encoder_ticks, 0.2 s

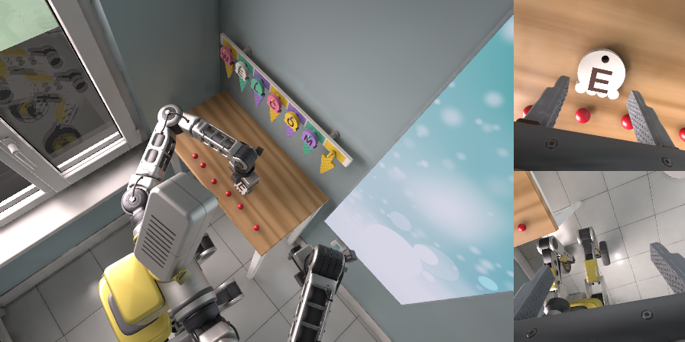R joints -11 141 46 94 145 -105 39, 330 -233 287, 0 0 -100, 0 -100 0, 110. L joints 103 45 -89 113 102 -95 76, 392 158 46, 0 0 -100, 12 -99 0, 67. Torso joints 158. Base. Camera 98 -226 1178, 29 32 -90, 84 -54 8
1924,3656,2575,3121,3692,857,2493,110,3219,2558,1033,3332,3211,962,2907,67,158,0,0,2048

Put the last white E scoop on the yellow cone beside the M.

1923,3656,2575,3120,3692,857,2493,110,3211,2560,1029,3337,3201,969,2910,67,158,0,0,2048
